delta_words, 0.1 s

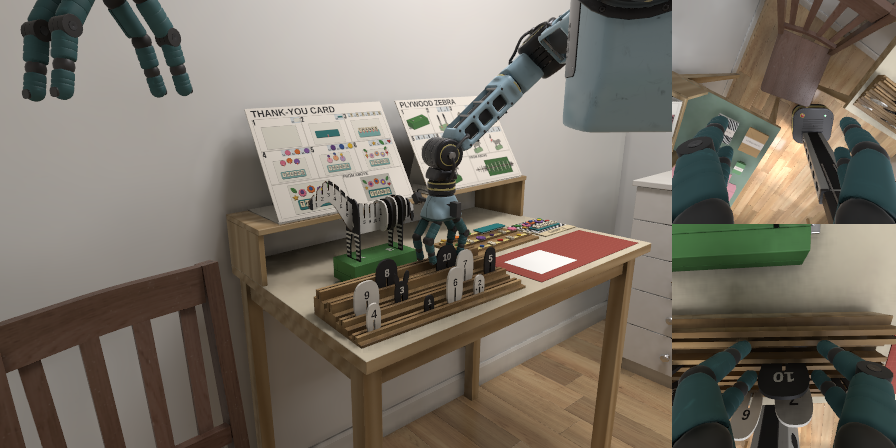R 219 348 995, 0 100 0, 86 0 52, 68, tips 19 -42 131, 19 42 131, -19 39 131, -19 -39 131. L -205 -20 458, 0 100 0, 45 0 89, 112, tips 19 66 131, 19 -66 131, -19 -66 131, -19 66 131. Base. Camera 427, -1 26 96, 100 4 0

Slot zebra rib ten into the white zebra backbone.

R right 0 open 1t500500500i500500500m500489499r500511499 L right 0 B500500500
